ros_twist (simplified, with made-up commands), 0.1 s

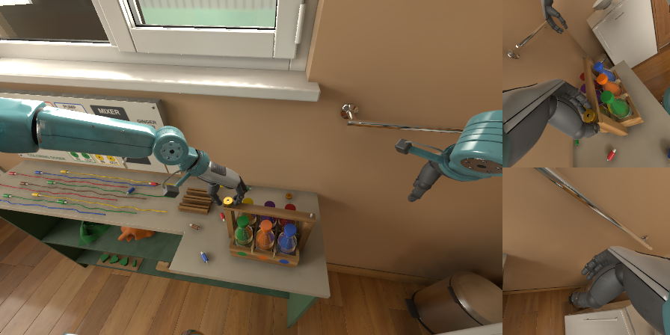R 467 -336 291, 0 0 -100, 77 -64 0, 40, tips 15 20 124, 21 74 126, 4 74 125. L 438 122 202, 0 1 -100, -29 96 1, 31, tips 15 -24 125, 21 -70 125, 4 -70 125. Base. Camera 127 11 639, 72 10 -69, 14 -99 0

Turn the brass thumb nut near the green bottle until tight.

right_twist: {linear: {x: 0.000, y: 0.000, z: 0.000}, angular: {x: 0.00, y: 0.00, z: 0.00}}
right_gripper: {position: 0.040}
right_thumb: {thumb_x: 0.000, thumb_y: 0.000, thumb_z: 0.000}
right_index: {index_x: 0.000, index_y: 0.000, index_z: 0.000}
right_middle: {middle_x: 0.000, middle_y: 0.000, middle_z: 0.000}
left_twist: {linear: {x: -0.009, y: -0.004, z: -0.006}, angular: {x: -0.06, y: 0.06, z: 0.85}}
left_gripper: {position: 0.031}
left_thumb: {thumb_x: 0.000, thumb_y: 0.000, thumb_z: 0.000}
left_index: {index_x: 0.000, index_y: 0.000, index_z: 0.000}
left_middle: {middle_x: 0.000, middle_y: 0.000, middle_z: 0.000}
cmd_vel: {linear: {x: 0.000, y: 0.000}, angular: {z: 0.00}}
